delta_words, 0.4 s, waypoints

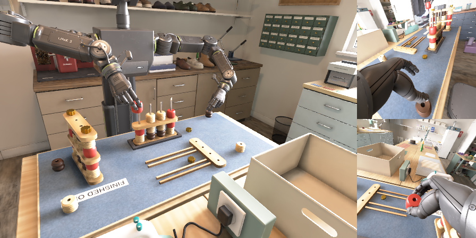R -130 278 657, 45 88 16, 34 0 -94, 31, tips 13 17 104, 20 60 105, 4 61 105, -9 36 47, -18 35 42. L 187 438 1042, -49 87 6, 14 1 99, 57, tips 13 -4 105, 20 -74 106, 5 -74 105, -8 -34 55, -18 -33 50. Base. Camera 526, 2 45 89, 100 -5 0

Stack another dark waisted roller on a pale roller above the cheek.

R left 13 down 2 away 102 ccw 29 close 15t503530490i498485496m500485495r500499500l501499501 L right 23 down 10 away 31 tipaway 1 cw 3 open 1t500500500i500500500m500499500r500500500l500500500 B500500500
